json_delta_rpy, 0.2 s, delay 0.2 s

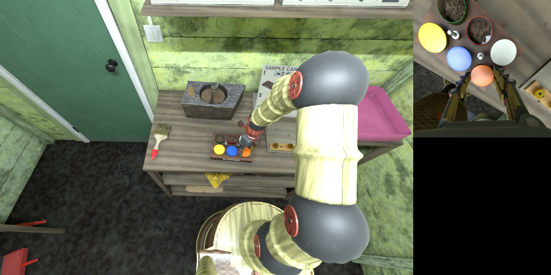R 468 -2 858, 0 0 -100, 62 -78 0, 59. Base. Head 2 60. Camera 44 194 1718, 50 1 -86, 3 -100 0

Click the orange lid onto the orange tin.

{"arm": {"grip": 0.56}}
